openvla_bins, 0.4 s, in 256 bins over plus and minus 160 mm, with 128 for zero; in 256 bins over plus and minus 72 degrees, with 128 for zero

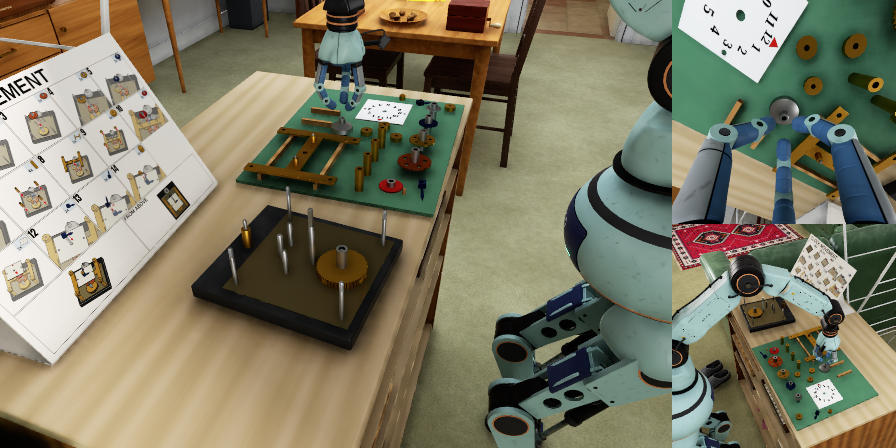R 12 -257 1034, 0 79 61, -20 60 -78, 23, tips 0 -20 147, 17 9 146, -17 10 146. Base. Camera 500, -1 -79 -61

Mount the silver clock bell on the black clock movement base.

128 146 141 129 129 128 40 128 128 128 128 129 129 128 128 128 128 128 128
